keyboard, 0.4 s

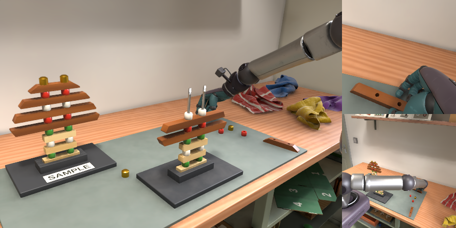R 132 368 1021, -36 91 -21, -52 -1 85, 11, tips 15 29 124, 16 66 125, 6 43 74, -10 40 66, -21 39 60. Base. Camera 394, 1 33 94, 100 -4 0

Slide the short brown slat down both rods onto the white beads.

> x8 thumb 0 5 0 index 0 -4 0
